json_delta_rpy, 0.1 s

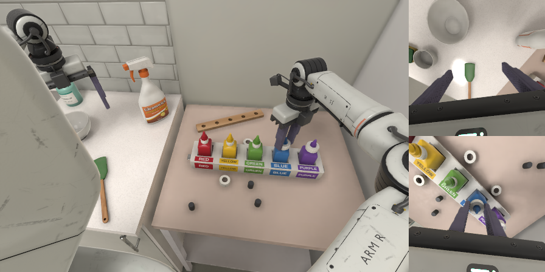R 562 -364 981, 0 0 -100, 57 -82 0, 36. L 537 261 1098, 0 0 -100, 64 -77 0, 128. Base. Camera 98 -192 1538, 64 12 -76, 12 -99 -6

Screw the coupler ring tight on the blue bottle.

{"right": {"position": {"x": -0.1, "y": -0.4, "z": 0.0}, "rotation": {"roll": -0.1, "pitch": 0.0, "yaw": -0.4}, "grip": 0.37}}
